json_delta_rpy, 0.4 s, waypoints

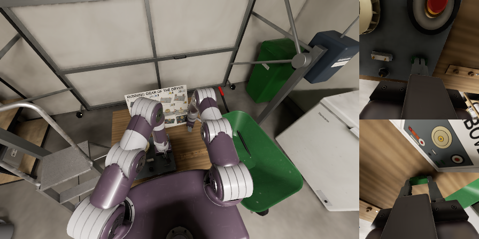R 522 -239 17, 0 0 -100, 82 -58 0, 43. L 349 -6 41, 0 0 -100, -1 -100 0, 2. Base. Camera 14 -20 896, 56 -14 -82, -25 -97 0

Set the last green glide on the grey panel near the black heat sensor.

{"right": {"position": {"x": -3.7, "y": 3.3, "z": 18.6}, "rotation": {"roll": 0.1, "pitch": 0.1, "yaw": -1.5}, "grip": 0.35}, "left": {"position": {"x": 0.4, "y": 4.3, "z": 16.1}, "rotation": {"roll": 0.0, "pitch": 0.1, "yaw": 0.0}, "grip": 0.06}}
